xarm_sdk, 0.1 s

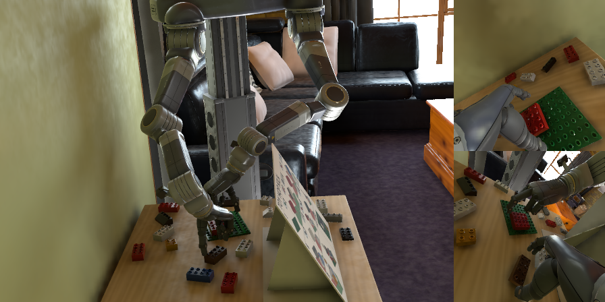R 465 -318 47, 0 0 -100, -56 83 0, 76, tips 15 1 124, 24 92 125, 7 92 126, -10 40 66, -22 39 60. L 308 -238 57, 0 0 -100, 15 99 0, 96, tips 15 10 123, 24 -101 126, 6 -104 126, -10 -40 66, -22 -39 60. Base. Camera 1775 -781 777, -88 35 -32, 39 92 -8
right.set_servo_cartesian([465.4, -317.8, 46.6, 180.0, 0.3, -145.7])
right.set_gripper_position(675)
right.move_thumb(14.8, 0.8, 124.0)
right.move_index(23.6, 92.0, 125.3)
right.move_middle(6.7, 92.1, 125.6)
right.move_ring(-9.9, 40.2, 66.0)
right.move_little(-21.6, 39.3, 59.5)
left.set_servo_cartesian([308.3, -238.2, 56.8, -180.0, -0.2, 171.2])
left.set_gripper_position(850)
left.move_thumb(15.1, 9.7, 123.4)
left.move_index(23.7, -101.3, 125.8)
left.move_middle(6.2, -104.2, 125.5)
left.move_ring(-10.2, -40.1, 66.4)
left.move_little(-21.7, -38.7, 59.7)
base.move(0.0, 0.0, 0.0)

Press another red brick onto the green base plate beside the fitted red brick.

right.set_servo_cartesian([465.4, -317.7, 46.7, 180.0, 0.2, -145.7])
right.set_gripper_position(677)
right.move_thumb(15.5, 1.0, 124.1)
right.move_index(23.6, 92.8, 125.2)
right.move_middle(6.7, 92.0, 125.6)
right.move_ring(-10.0, 40.6, 65.4)
right.move_little(-21.5, 39.3, 59.8)
left.set_servo_cartesian([309.4, -239.2, 56.1, -179.8, 0.2, 170.6])
left.set_gripper_position(699)
left.move_thumb(15.2, 0.7, 124.4)
left.move_index(23.8, -91.9, 125.9)
left.move_middle(6.2, -93.2, 125.5)
left.move_little(-21.9, -38.3, 60.0)
